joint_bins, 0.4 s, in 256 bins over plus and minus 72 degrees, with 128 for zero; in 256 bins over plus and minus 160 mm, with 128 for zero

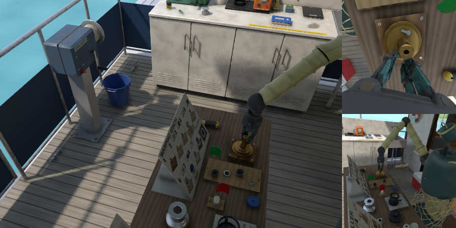R joints 157 38 6 122 -53 -49 -37, 600 -369 895, 0 0 -100, 93 -37 0, 21. Torso joints 511. Camera 654 686 1960, 24 -70 -68, -95 -32 0

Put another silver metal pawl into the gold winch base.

126 130 130 125 132 123 124 0 128
